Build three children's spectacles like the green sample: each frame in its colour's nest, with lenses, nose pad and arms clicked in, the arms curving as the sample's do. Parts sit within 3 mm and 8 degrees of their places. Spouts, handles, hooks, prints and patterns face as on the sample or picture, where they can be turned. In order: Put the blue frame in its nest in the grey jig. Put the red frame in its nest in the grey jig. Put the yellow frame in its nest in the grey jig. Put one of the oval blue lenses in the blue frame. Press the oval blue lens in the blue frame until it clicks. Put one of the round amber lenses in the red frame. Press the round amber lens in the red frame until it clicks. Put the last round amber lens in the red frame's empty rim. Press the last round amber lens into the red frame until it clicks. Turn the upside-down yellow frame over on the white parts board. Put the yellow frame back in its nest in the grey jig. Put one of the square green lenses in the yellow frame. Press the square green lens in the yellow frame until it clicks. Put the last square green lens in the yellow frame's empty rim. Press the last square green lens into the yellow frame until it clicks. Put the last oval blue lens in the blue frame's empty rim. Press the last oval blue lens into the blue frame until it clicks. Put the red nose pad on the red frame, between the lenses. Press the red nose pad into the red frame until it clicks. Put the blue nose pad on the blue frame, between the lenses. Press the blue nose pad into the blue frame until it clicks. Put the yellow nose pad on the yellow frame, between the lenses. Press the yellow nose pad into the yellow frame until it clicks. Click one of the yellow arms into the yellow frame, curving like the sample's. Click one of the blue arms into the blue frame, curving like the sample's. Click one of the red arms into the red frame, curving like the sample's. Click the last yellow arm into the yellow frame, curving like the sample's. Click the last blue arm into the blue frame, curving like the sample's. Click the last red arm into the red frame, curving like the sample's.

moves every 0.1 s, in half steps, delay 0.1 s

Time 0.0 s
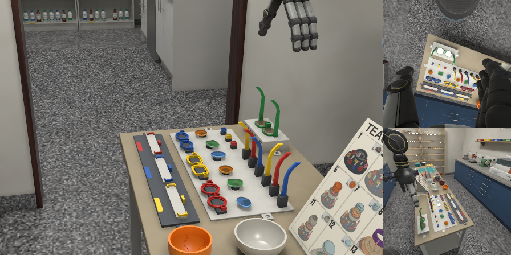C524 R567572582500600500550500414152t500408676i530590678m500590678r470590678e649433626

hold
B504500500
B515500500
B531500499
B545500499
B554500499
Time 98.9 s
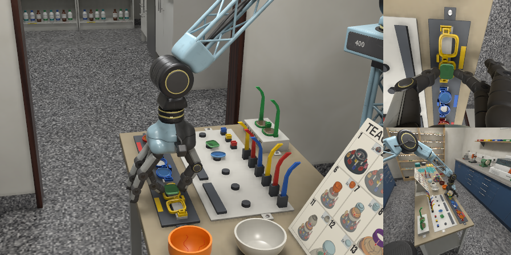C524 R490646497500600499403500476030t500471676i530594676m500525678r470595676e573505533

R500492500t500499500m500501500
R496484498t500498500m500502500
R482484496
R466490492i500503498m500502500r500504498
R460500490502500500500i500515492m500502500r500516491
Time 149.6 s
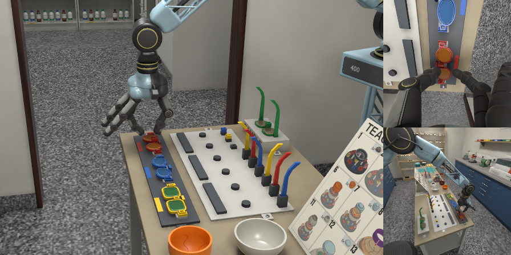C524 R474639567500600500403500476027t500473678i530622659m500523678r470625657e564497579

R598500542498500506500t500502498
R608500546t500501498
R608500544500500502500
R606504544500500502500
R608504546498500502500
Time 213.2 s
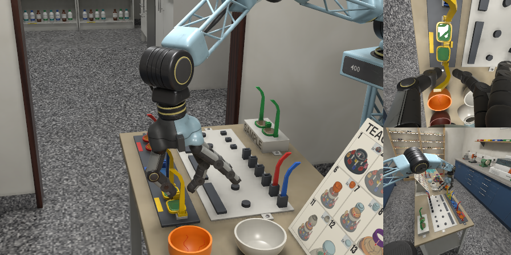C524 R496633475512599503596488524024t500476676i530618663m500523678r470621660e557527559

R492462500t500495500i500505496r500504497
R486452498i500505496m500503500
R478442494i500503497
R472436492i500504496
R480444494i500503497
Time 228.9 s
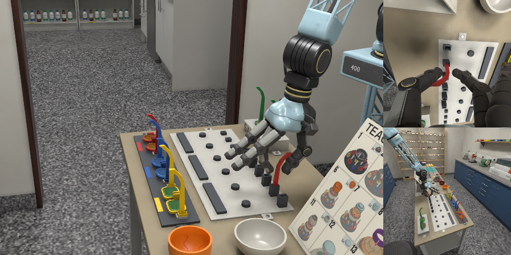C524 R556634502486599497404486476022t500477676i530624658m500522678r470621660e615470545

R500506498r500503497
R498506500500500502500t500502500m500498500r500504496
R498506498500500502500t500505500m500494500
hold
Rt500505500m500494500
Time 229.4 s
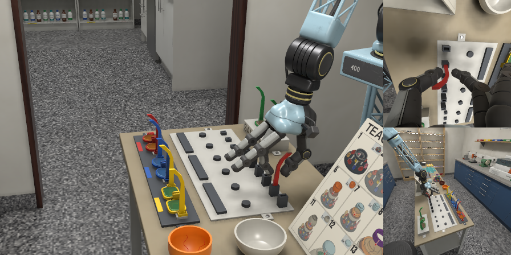C524 R556635501484599496404484476017t500479676i530624658m500519678r470620661e616470544

Rt500505500m500494500
Rt500505500m500494500
Rt500505500m500494500
Rt500505498i500500499m500490496r500504496
Rt500520490i500498502m500468482r500501499
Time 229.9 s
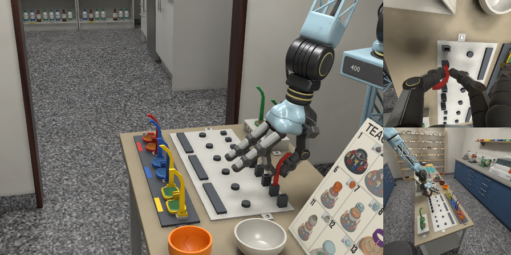C524 R556635501484599496404483476006t500484676i530624658m500513679r470620661e616470544

Rt500534479i500494505m500450463r500498502
Rt500538475i500493506m500445455r500495504
Rt500538475i500491507r500494505
R500488500t500537476i500492506r500493505
R500474502i500494504r500494504
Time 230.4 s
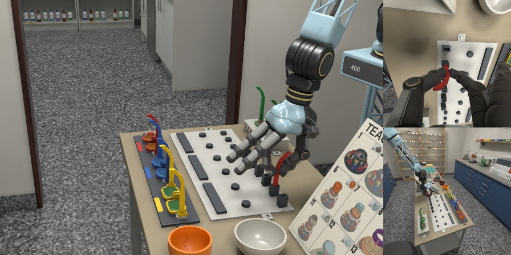C524 R556635501484599496404483476001t500487674i530613667m500512678r470612667e617470544

R500456502t500536477i500495503
R496448504500504500500i500496503
R484454516500518500500i500494503r500502498
R468468530500536498500
R452484544500550498500i500499500
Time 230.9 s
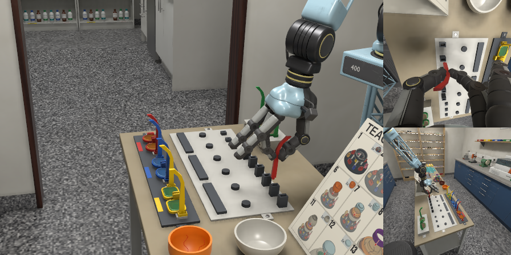C524 R552624504484599497402484489001t500487674i530602674m500512678r470603673e621465549

R444494552500558498500
R442500554500562500500
R440502554502564500500
R440504554502564500500
R438504556500564500500
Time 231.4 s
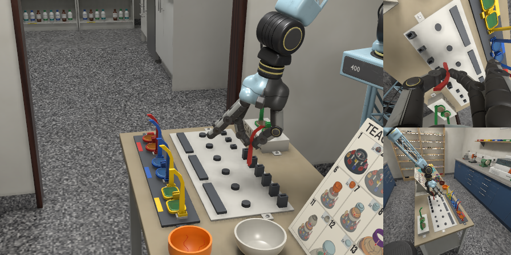C524 R537624518486599506411485543001t500487674i530601675m500512678r470602674e618469545

R438502556500564500500
R440502556500562500500
R440502554500562500500
R440502556500564500500
R440504558500564500500
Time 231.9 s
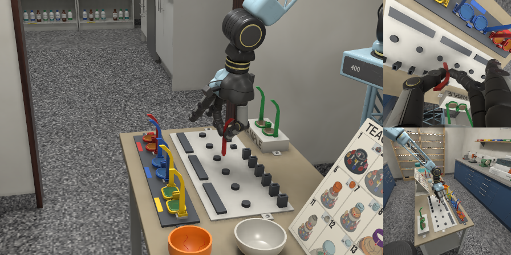C524 R523624531492599511444486582001t500487674i530601675m500512678r470602674e611475541

R440504556498562500500
R440502556498562502500
R438502558500562502500
R440502556500562500500
R440504556498562500500
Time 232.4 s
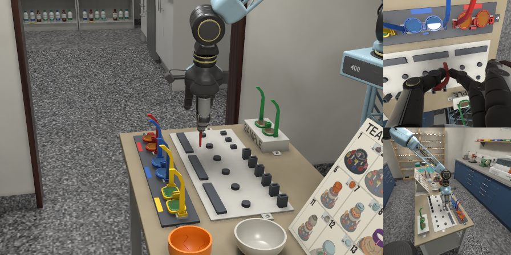C524 R506625548500599513504487599001t500487674i530601675m500512678r470602674e598486539

R440502558498562502500
R440502558498564502500
R440502556498564500500
R440504558498562500500
R440504560500562502500
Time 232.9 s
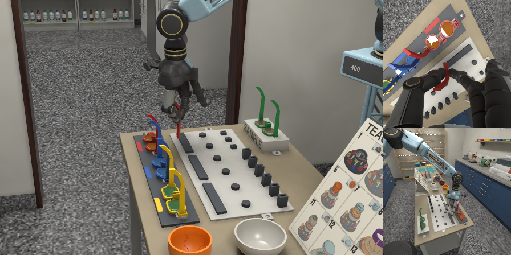C524 R490626562507599509557489581001t500487674i530601675m500512678r470602674e584497542

R440504556500562502500m500444454r500506496
R440502556498562502500
R442502556498562502500
R450504552500556502500
R458508540500546502500
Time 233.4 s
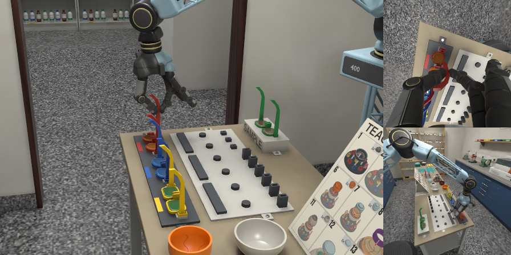C524 R476626576509599505590490542001t500487674i530601675m500512678r470603674e573507547

R472512526500530502500
R486514516500514502500
R494510504
R498504500500502500500
hold
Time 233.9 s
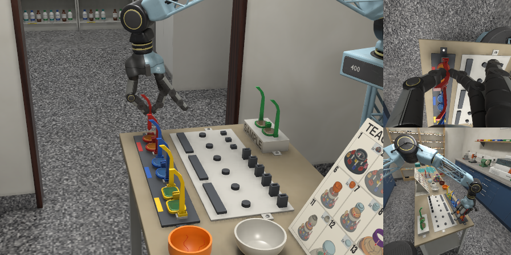C524 R471629580509600503597490524001t500487674i530601675m500512678r470603674e566514551

hold
R502500500
hold
hold
R502506500500500496500
R504514500500500494500
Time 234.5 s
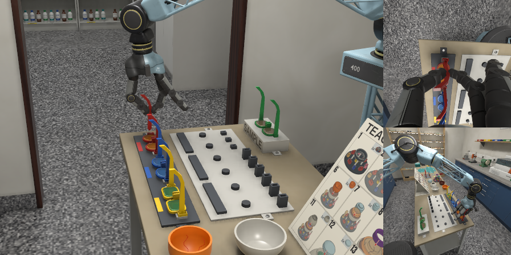C524 R471629580510599503597490524001t500487674i530601675m500512678r470603674e566514551

R504518502
R502518500500500498500
R502516500
R500518500
R500520500
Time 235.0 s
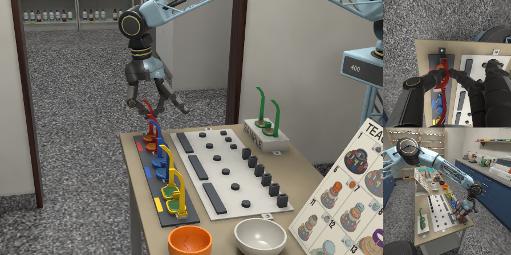C524 R472633580513599503596487524001t500487674i530601675m500512678r470603674e565517552

R502524500
R502524500t500536477m500444456
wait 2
R502518500
R502512500t500528484i500506497m500454470r500504497
R502506500t500510496i500502499m500482493r500502499
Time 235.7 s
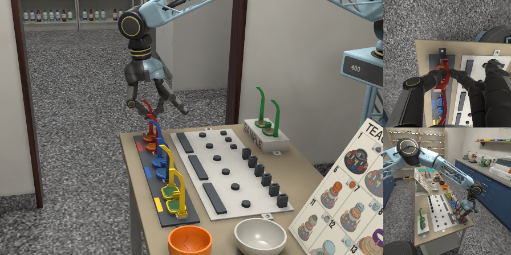C524 R471633580513599503596487524001t500488674i530602674m500512678r470602674e564517552

R502502500t500499500i500499500m500499500r500501500
Rm500500501
Ri500498501m500500499
Rt500500499i500497502m500500499r500499500
Rt500497500i500503499m500503499r500505497
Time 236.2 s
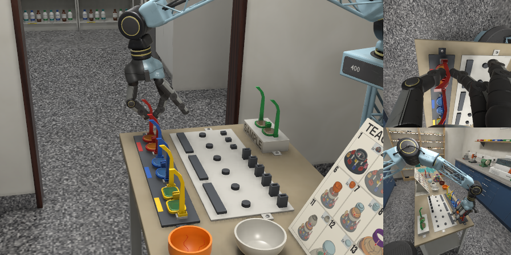C524 R471633580513599503596487524006t500485674i530601675m500515678r470602674e564517552

Rt500495501i500511493r500510493
R500494500t500493501m500505500r500509494
R500482500t500491501i500512492m500507500r500508494
R494468498t500489501i500514489m500509500r500511492
R488458498t500490501i500511491m500508500r500510493e504492500
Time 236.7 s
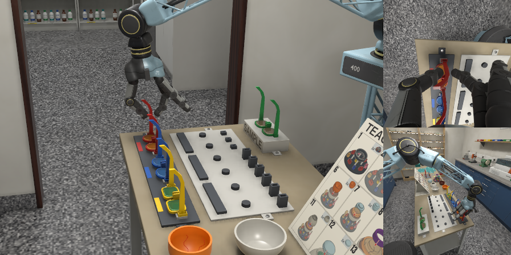C524 R471630580513599503596487524023t500476675i530612667m500522678r470611668e565515552

R480444496t500494501i500507495r500513489
R472434492t500499500i500506495m500501500
R474430494498500502500t500497500i500505496m500503500
R484436498498500508500t500494500i500507494m500506500
R494438500496500514500t500491500i500506495m500509500r500502499
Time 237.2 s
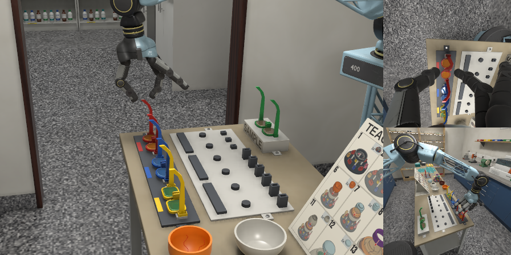C524 R465614579511599502596489524036t500469676i530620661m500529678r470624658e566511554

R500434500496500516500t500489500m500511500
R504446502496500514500t500491500m500509500
R502464500498500510500
R500482498
R500492500t500498500
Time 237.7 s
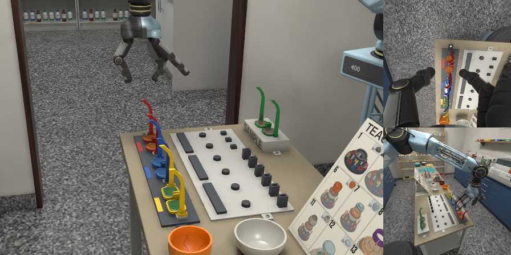C524 R465602579500600499597500524058t500458676i530624657m500540678r470625657e573500554

hold
hold
hold
hold
R500500500
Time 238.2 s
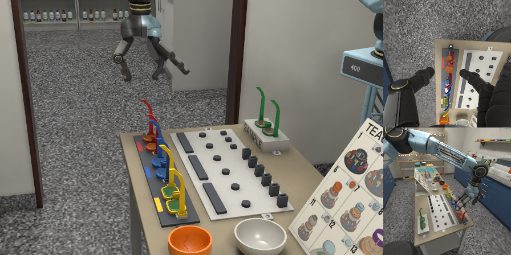C524 R465602579500600500597500524059t500458676i530624657m500540678r470625657e573500554

hold
hold
hold
hold
hold
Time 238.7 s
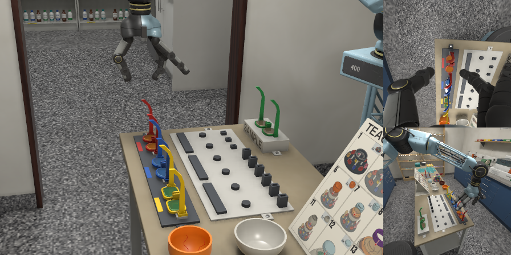C524 R465602579500600500597500524059t500458676i530624657m500540678r470625657e573500554

done
